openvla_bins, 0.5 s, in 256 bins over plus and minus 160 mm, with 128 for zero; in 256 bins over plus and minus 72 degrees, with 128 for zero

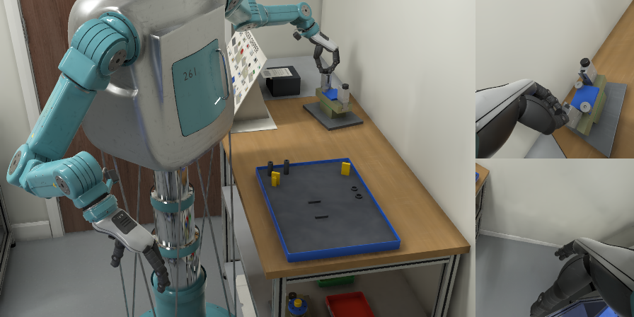R -188 217 1177, 1 85 52, 86 26 -44, 96, tips 15 -12 123, 21 106 124, 4 106 125. L 316 -323 2223, 1 86 52, -99 -6 11, 12, tips 24 -34 123, 23 -64 125, 5 -59 124. Base. Camera 1888, -1 -85 -52

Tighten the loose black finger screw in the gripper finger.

128 128 128 128 128 128 255 128 128 128 128 128 128 128 128 128 128 128 128 128 130 128 0 129 132 130 129 126 128 128 126 129 128 128 128
